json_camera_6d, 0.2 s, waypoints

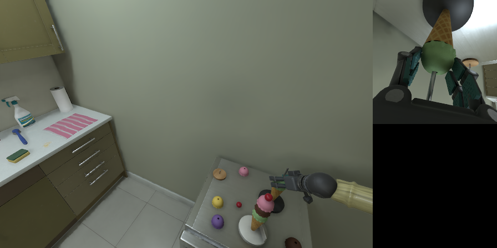R 460 280 795, -9 27 96, -99 8 -12, 59. Base. Camera 850, 0 -83 -56
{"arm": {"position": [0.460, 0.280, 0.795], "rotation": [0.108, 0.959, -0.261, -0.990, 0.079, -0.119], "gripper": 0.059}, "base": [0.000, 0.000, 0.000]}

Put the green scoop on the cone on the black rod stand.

{"arm": {"position": [0.460, 0.280, 0.795], "rotation": [0.107, 0.959, -0.262, -0.990, 0.078, -0.118], "gripper": 0.078}, "base": [0.000, 0.000, 0.000]}
